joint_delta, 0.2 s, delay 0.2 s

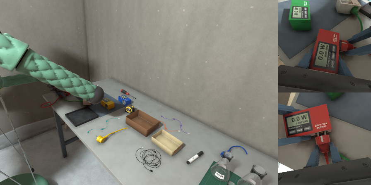R joints 48 28 -87 114 -153 81 70, 591 54 22, 37 11 -92, 30 -95 1, 28. L joints 10 36 -31 109 -114 58 -44, 649 119 22, 23 -71 -67, -95 -30 -1, 60. Torso joints 830. Base. Camera -175 -1043 674, 82 37 -44, 45 -89 7

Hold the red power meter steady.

R510495498485509492497472 L500500500499501500499490 T501 B500500500
